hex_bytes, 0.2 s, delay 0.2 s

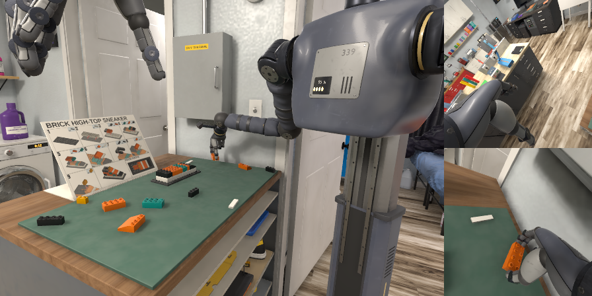R -31 308 1263, 1 100 1, -20 -1 98, 60, tips 15 9 124, 24 84 125, 6 84 126, -10 40 59, -21 40 53. L -126 -26 275, 0 100 0, 84 0 55, 96, tips 15 12 123, 21 -106 124, 4 -106 125, -13 -107 122, -28 -104 102. Base. Camera 371, 0 21 98, 100 -2 0

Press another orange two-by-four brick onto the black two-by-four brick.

9D674F7A47C07EF42488880B8377F47F57F38008017F37F78058047F4800800800800800800800800800000800800800800800800800800800800800800800800800800800800
